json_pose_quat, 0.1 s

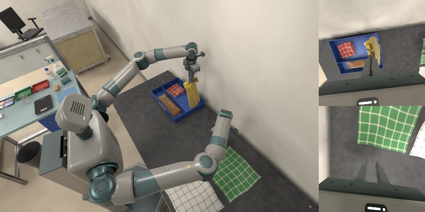R 741 -86 95, -6 -2 -100, -97 -25 7, 30. L 754 319 303, 0 0 -100, 18 -98 0, 3. Base. Camera 320 -497 1150, 12 63 -77, 93 -35 -13
{"right": {"position": [0.741, -0.086, 0.095], "rotation": [0.027, 0.789, -0.614, -0.020], "gripper": 0.030}, "left": {"position": [0.754, 0.319, 0.303], "rotation": [0.000, 0.996, 0.088, 0.000], "gripper": 0.003}, "base": [0.000, 0.000, 0.000]}

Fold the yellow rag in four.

{"left": {"position": [0.753, 0.326, 0.284], "rotation": [0.000, 0.996, 0.087, 0.000], "gripper": 0.000}}
